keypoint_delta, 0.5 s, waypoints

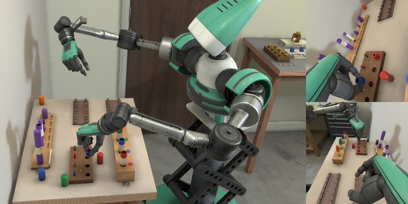R -230 657 1321, 57 82 -4, -7 0 -100, 21, tips 15 22 124, 15 72 126, 7 43 74, -10 40 66, -22 39 60. L -152 765 925, -14 98 -11, 83 6 -56, 3, tips 15 -34 124, 16 -59 125, 6 -44 65, -10 -41 57, -21 -40 52. Base. Camera 843, 5 51 86, 100 -9 0

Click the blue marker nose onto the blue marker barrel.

R500500500500500496501500505t500500500i500501499m500500500r500500499l500500500 L570439533498499502505500497t503490497i501509497m500500498r499499499l500499499 B500500500
